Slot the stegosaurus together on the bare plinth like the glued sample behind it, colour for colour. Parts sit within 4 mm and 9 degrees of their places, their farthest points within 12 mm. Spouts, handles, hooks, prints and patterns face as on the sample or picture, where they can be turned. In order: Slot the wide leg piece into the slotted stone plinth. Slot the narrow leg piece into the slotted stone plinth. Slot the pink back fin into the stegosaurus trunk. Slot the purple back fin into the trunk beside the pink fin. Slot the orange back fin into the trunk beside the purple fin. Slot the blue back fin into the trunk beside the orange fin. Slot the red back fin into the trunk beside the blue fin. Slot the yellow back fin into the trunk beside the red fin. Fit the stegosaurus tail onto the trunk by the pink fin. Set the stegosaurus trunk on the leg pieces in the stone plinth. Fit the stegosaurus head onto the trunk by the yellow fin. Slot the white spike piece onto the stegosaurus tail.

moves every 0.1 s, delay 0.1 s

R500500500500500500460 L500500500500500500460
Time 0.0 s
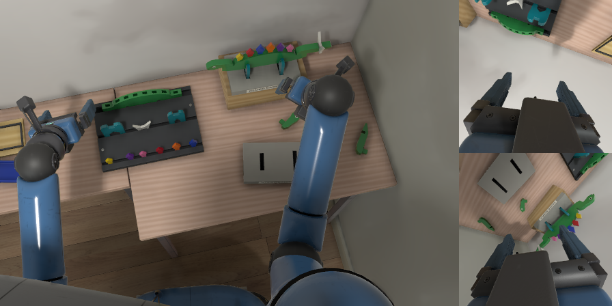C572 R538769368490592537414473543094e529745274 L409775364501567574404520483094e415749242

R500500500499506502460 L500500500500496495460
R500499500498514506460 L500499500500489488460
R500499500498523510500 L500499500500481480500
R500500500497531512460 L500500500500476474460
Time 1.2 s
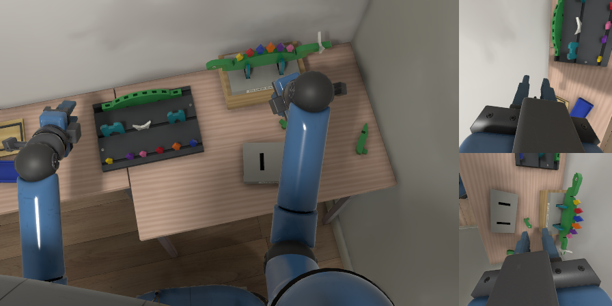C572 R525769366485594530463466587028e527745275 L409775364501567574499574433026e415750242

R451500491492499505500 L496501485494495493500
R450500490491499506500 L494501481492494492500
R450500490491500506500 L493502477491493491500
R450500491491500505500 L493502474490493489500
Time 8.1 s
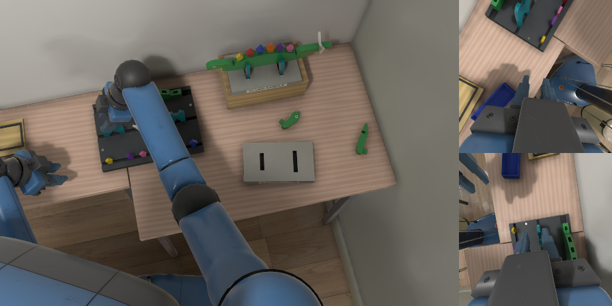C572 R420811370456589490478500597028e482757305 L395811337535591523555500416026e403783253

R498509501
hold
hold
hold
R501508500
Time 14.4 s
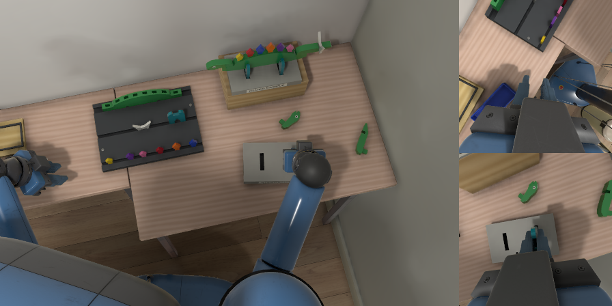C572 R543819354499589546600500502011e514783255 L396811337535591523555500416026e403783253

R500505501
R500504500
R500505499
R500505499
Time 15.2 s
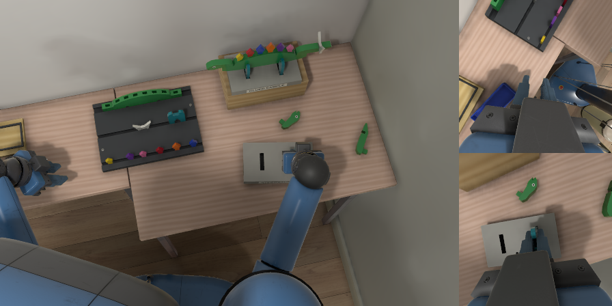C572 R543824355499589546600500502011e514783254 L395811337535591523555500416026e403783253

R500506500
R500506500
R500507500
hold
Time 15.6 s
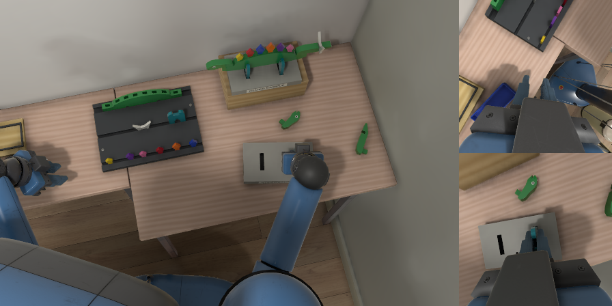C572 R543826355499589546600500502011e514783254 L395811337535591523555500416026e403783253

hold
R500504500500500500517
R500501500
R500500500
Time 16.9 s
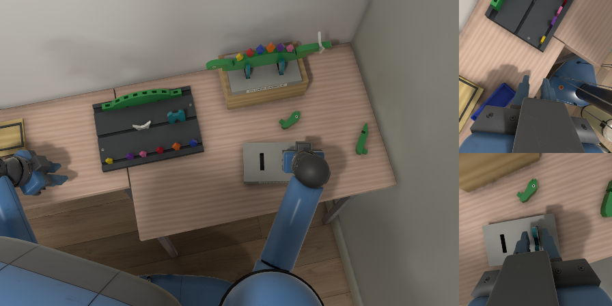C572 R543819355499589546600500502028e514783256 L396811337535591523555500416026e403783253

R486466511499487498500
R476471516498483498500
R469478518498482498500
R465485517498482498500
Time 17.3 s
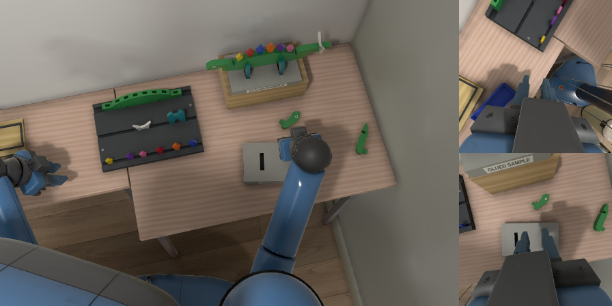C572 R537806359493590544598498520028e516782263 L396811337535591523555500416026e403783253

R462490515498482498500
R462493513499482498500
R463496511499482499500
R464499510499482499500
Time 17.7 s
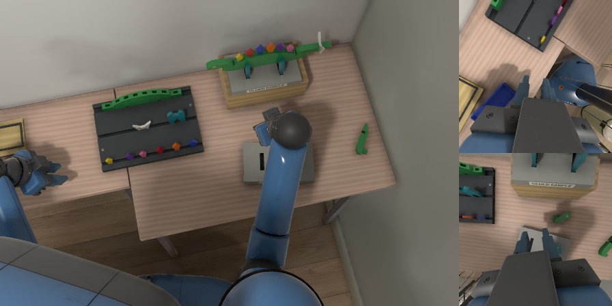C572 R521801366485591538589495546028e516780272 L395811337535591523555500416026e403783253

R465500510499482499500
R466500510499482499500
R467500509499482500500
R468501508499482500500
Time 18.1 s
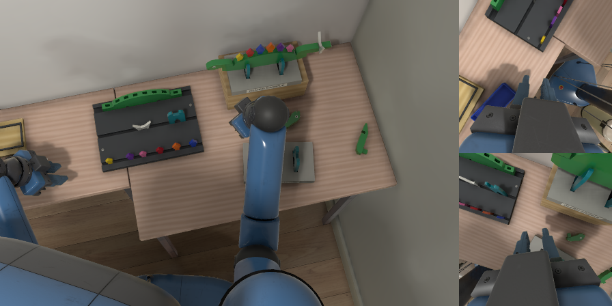C572 R505801370477592531572494569028e513778279 L396811337535591523555500416026e403783253

R469502507499482500500
R469502507499482500500
R470503507499482500500
R471503506499482500500
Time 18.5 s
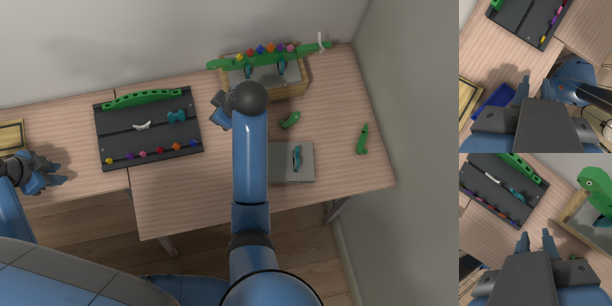C572 R490802374470593522550496586028e510775286 L396811337535591523555500416026e403783253

R472503506499482500500
R472504506499482500500
R472505506499482501500
R473505506499482501500
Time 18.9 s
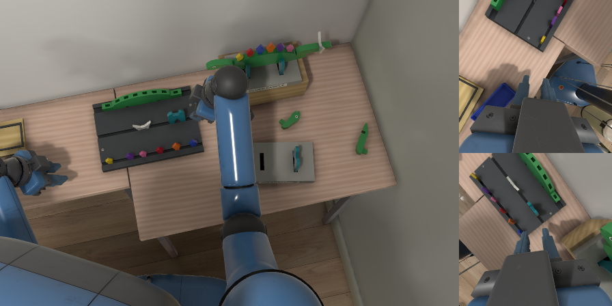C572 R478804377466593511524497597028e506771294 L395811337535591523555500416026e403783253

R475506505499482501500
R475508505499482501500
R479510504500484502500
R484511503500486502500
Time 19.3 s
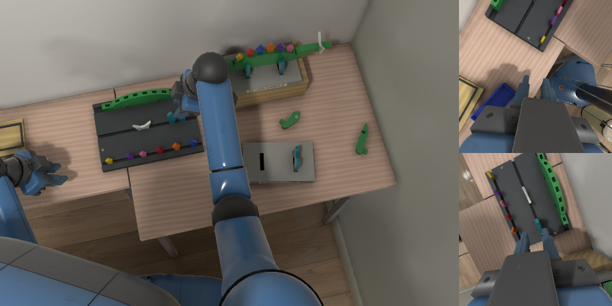C572 R466807379463593499496499600028e502765302 L395811337535591523555500416026e403783253

R492512501499490501500
R496511500500494500500
R499507499500497500500
R500502500
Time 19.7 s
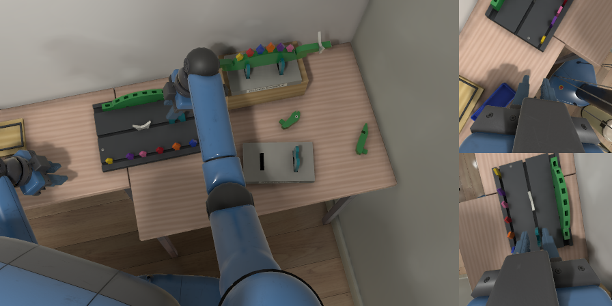C572 R461813380462592492479500598028e499761306 L395811337535591523555500416026e403783253

hold
hold
R500508500
R501517501
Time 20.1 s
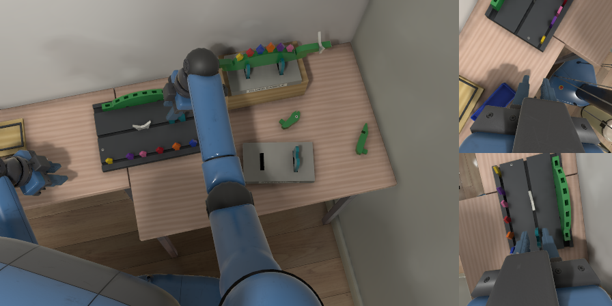C572 R461813380462592492479500598028e499761307 L395811337535591523555500416026e403783253

R501520501500499501500
R501518502
R501517501
R501514500500500500472
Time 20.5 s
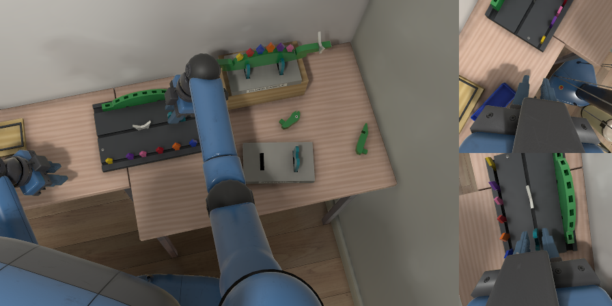C572 R461821381461592491478500598028e500760308 L395811337535591523555500416026e403783253

R500508499
R500503500
hold
hold
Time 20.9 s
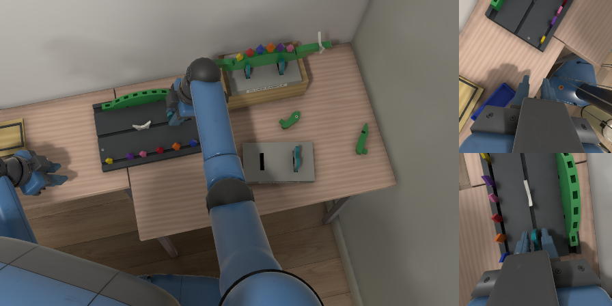C572 R462825381461592491478500598018e500759308 L395811337535591523555500416026e403783253

hold
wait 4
R500499499
hold
R500500499
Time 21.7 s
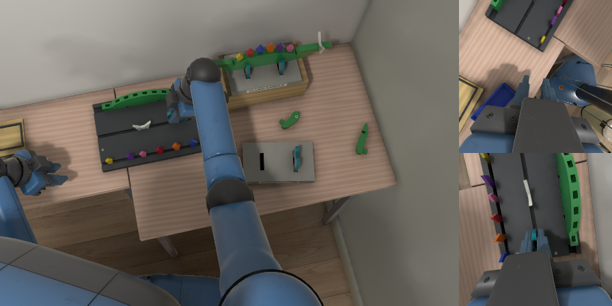C572 R462825381461592491478500598011e500759308 L395811337535591523555500416026e403783253

hold
hold
R500491499500502500500 L511500504500502500500
R501484499500504500500 L522501509500505500500
R506483497500508500500 L533500512500507500500
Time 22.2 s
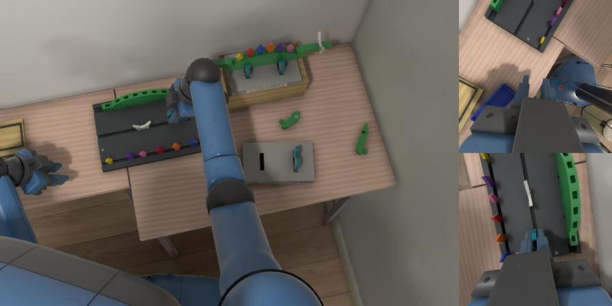C572 R462823380461592493480500598011e500761306 L399811339536591522553500415026e403783254

R511485495500512500500 L541499515500508500500
R515489493500515500500 L547498518500509500500
R518491492500517500500 L549498519500510500500
R520493491500518500500 L550499519501511499500
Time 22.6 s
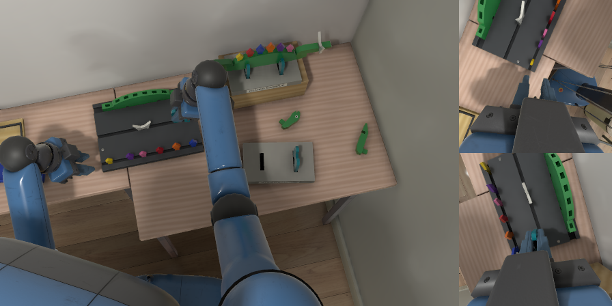C572 R467817378460592501500499600011e504768298 L417811346538591517541500409026e403783262

R521495491500517500500 L550500519501511499500
R521496491500517500500 L546503518500509499500
R521496491500518500500 L538507515500508500500
R521497490499518500500 L525513509501506500500
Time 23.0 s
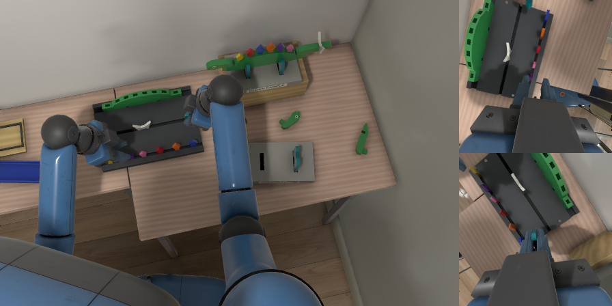C572 R475815375462592510524499597011e506773290 L436812353540591512528500404026e405781270

R521497490499517500500 L513516504500504499500
R521497490500517500500 L504510502500502499500
R521498490500517500500 L500503501
R521498490500517500500
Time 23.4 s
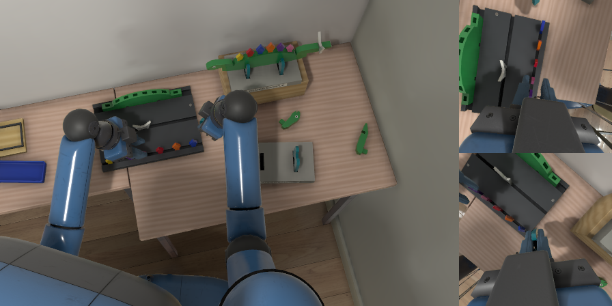C572 R486813370466592521552500585011e510778279 L443818356541591509521500402026e407781273

R522498490500517500500
R522499490500518500500
R522499490500518500500
R522499490500517500500
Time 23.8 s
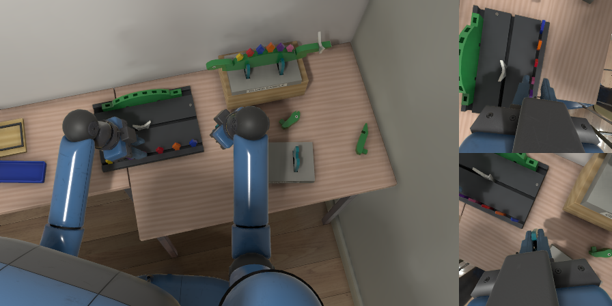C572 R496813365473592529573500568011e511780270 L443818356541591509522500402026e407781273

R522499490500517499500
R522499489500518499500
R522499490500518500500
R522501489500517500500
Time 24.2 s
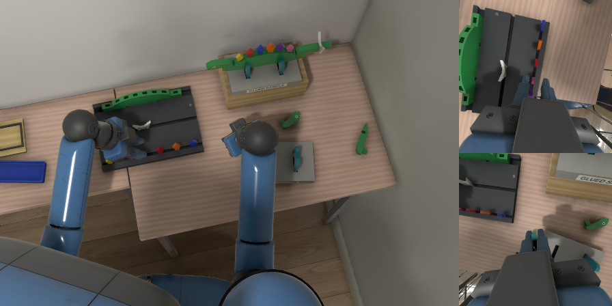C572 R504812361481592535587499549011e512782264 L443818356541591509522500402026e407781273

R522501489500517500500
R523502489500518500500
R522504490500517500500
R518507492500515500500
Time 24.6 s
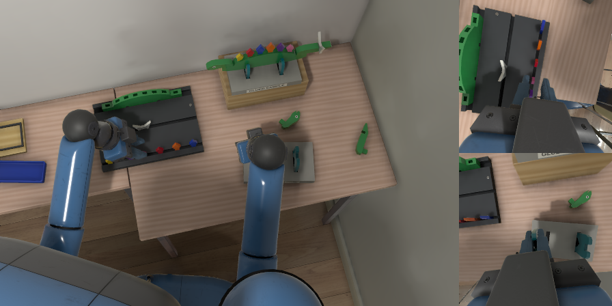C572 R516813356492592539598500520011e512783256 L443818356541591509522500402026e407781273

R513509493499513500500
R508511496500509499500
R504512498500506499500
R501508499
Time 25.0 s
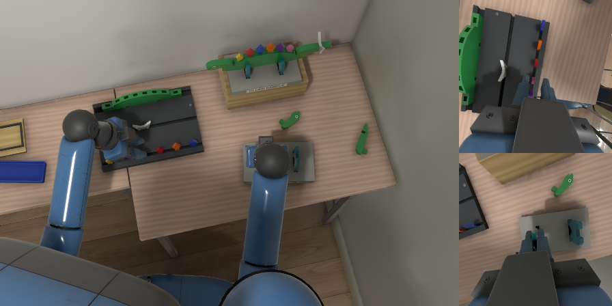C572 R521817353499592540600499503011e512783253 L443818356541591509522500402026e407781273

hold
hold
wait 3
R500499501
L499499500
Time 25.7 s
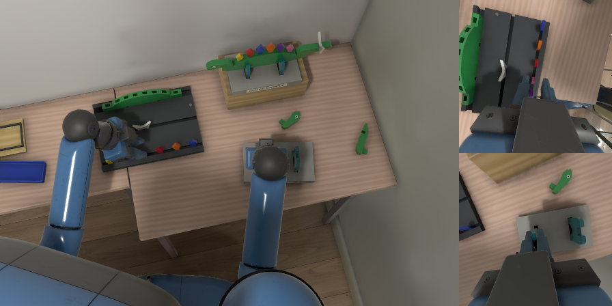C572 R521819353500592540600499502011e512783253 L443818356541591509522500402026e407781273

hold
R500500500
hold
R500500500
R500502501
R501504502
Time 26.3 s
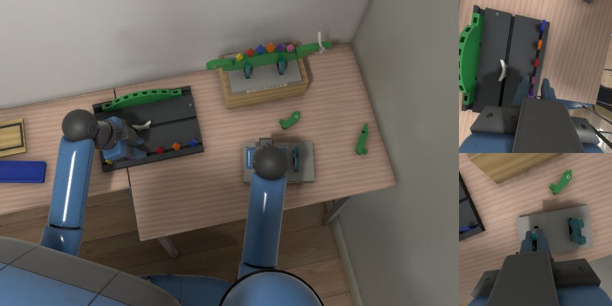C572 R521819354500592540600499502011e512783253 L443817356541591509522500402026e407781273

R501504502
R500505501
R500505500
R500505499
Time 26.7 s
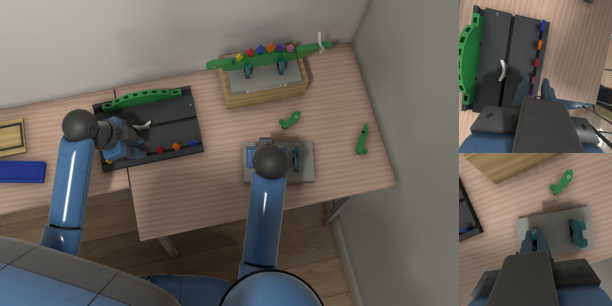C572 R521821355500592540600499502011e512783253 L443818356541591509522500402026e407781273

R500505499
R500506500
R500507500
R500507499
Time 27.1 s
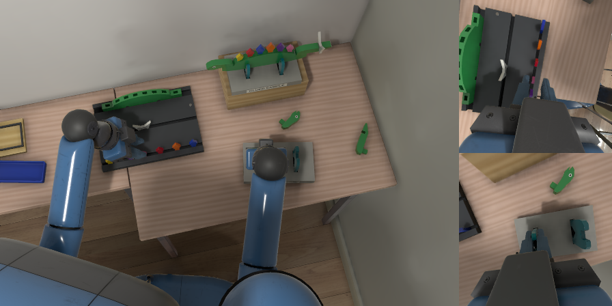C572 R521823355500592540600499502011e512783253 L443817356541591509522500402026e407781273

R500507499
R500508499
R500508499
R500507499
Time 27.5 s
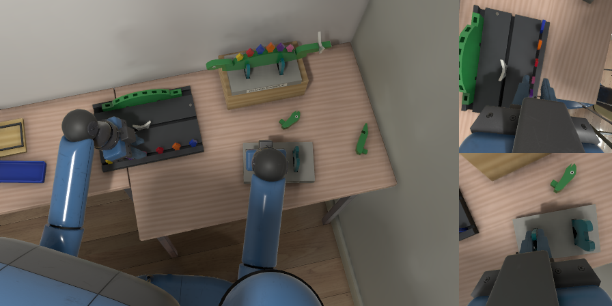C572 R521825355500592540600499502011e512783253 L443818356541591509522500402026e407781273

R500507499
hold
hold
R500504499500500501517
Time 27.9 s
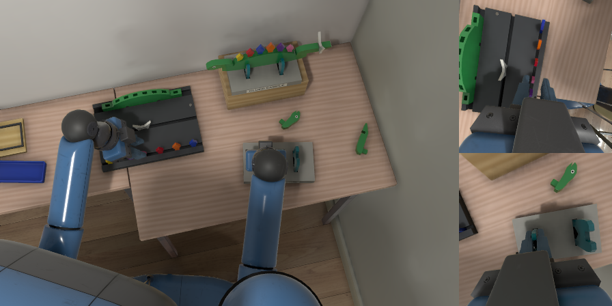C572 R521826355500592540600499502011e512783253 L443817356541591509522500402026e407781273

R500501499
R500500499
hold
hold
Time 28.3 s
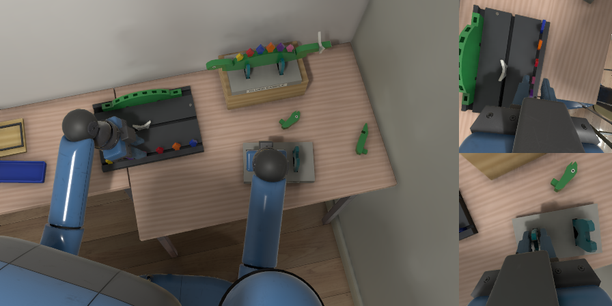C572 R521826354499592540600500502028e512783252 L443818356541591509522500402026e407781273

hold
hold
hold
L500508498
L499515497
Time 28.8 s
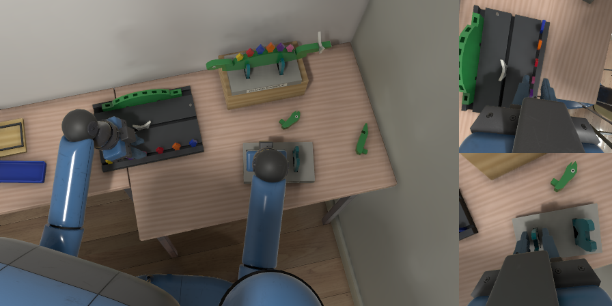C572 R521826354499592540600500502028e512783252 L443817356541591509522500402026e407781273

L499516497
L499514499501499501474
L500509500
L500504500500500500500
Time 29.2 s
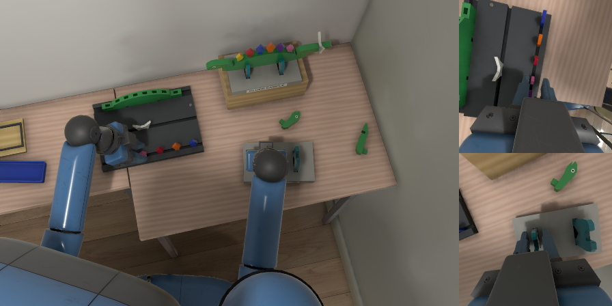C572 R521826354499592540600500502028e512783252 L443825355541591510522501403026e406781271

hold
hold
hold
L500500498
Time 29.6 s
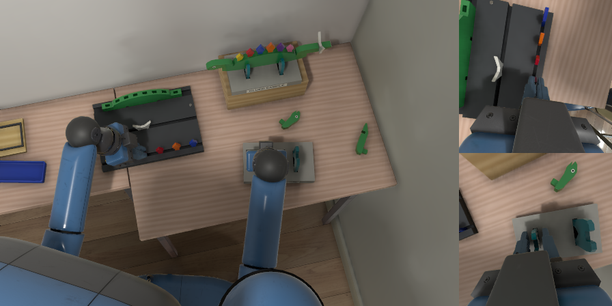C572 R521826354499592540600500502028e512783252 L443825355541591510522501402000e406781271

R500500500
hold
hold
L500499500500500500526
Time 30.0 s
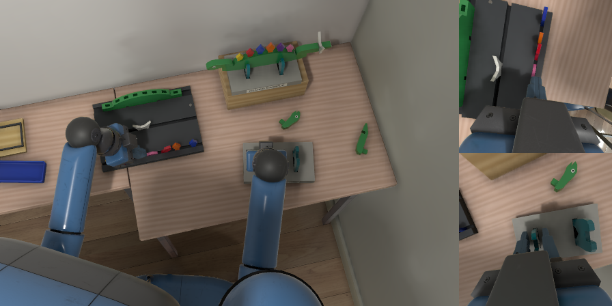C572 R521826354499592540600500502028e512783252 L443825355541591510522500402000e406781271

hold
hold
hold
hold
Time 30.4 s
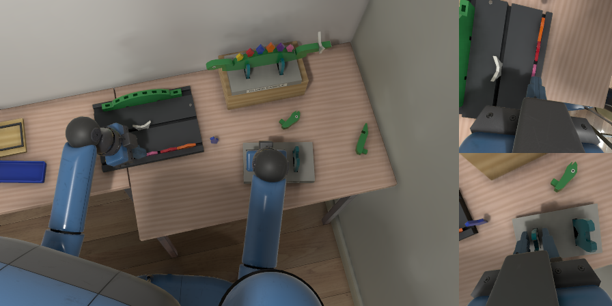C572 R521826354499592540600500502028e512783252 L443825355541591510522500402000e406781271

hold
hold
hold
hold
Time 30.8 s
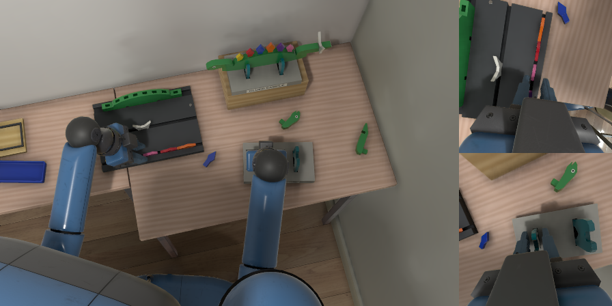C572 R521826354499592540600500502028e512783252 L443825355541591510522500402026e406781271

L500499500
L500497500
L501492501
L501487501
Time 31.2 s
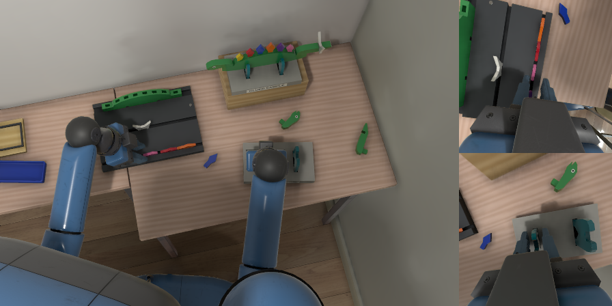C572 R521826354499592540600500502028e512783252 L443824355541591510522500403026e406781271

L502484501
L502484501
L501490501
hold
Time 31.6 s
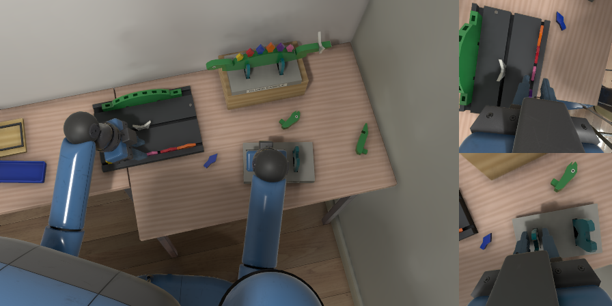C572 R521826354499592540600500502028e512783252 L443818355541591510522500403026e407781272

L500499500
hold
L500501499
L501509498
L502516498
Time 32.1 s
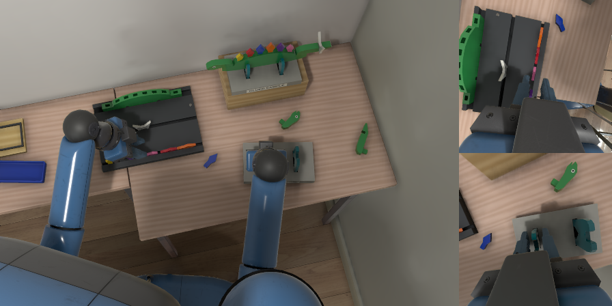C572 R521826354499592540600500502028e512783252 L443817356541591510522501402026e407781273

L502517499
L501514499499500500474
L500508500
L499503500
